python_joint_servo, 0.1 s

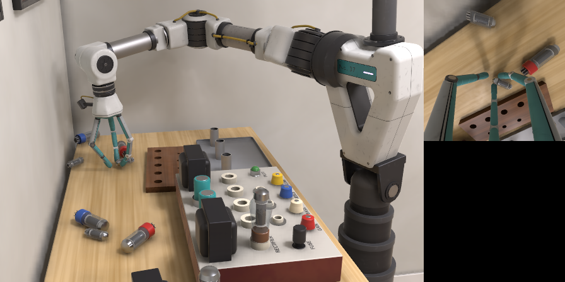R joints 117 74 -120 84 -84 87 0, 501 -491 23, -10 -2 -99, -98 -15 10, 25, tips 0 -23 199, 15 8 201, -15 8 201. Torso joints 267. Base. Camera 920 809 570, -46 -82 -34, -87 49 -1
arm.servo_j([2.047, 1.289, -2.088, 1.468, -1.463, 1.519, -0.007])
arm.gripper.move(0.025)
arm.move_thumb(0.000, -0.023, 0.199)
arm.move_index(0.015, 0.008, 0.201)
arm.move_middle(-0.015, 0.008, 0.201)
torso.move(0.267)
base.move(0.000, 0.000, 0.000)

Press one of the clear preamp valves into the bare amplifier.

arm.servo_j([2.093, 1.290, -2.046, 1.507, -1.459, 1.573, -0.062])
arm.gripper.move(0.010)
arm.move_index(0.012, 0.007, 0.200)
arm.move_middle(-0.011, 0.008, 0.200)
